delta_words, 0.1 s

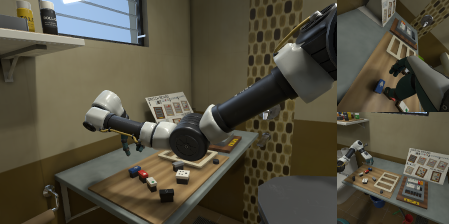R -145 279 728, 0 100 0, 66 0 75, 36, tips 15 21 125, 23 72 125, 6 73 125, -10 40 66, -21 39 60. Base. Camera 393, -1 18 98, 100 4 0

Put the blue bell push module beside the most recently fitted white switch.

R down 15 near 2 open 21t500489500i500511500m500511500r500500500l500500500 B500500500
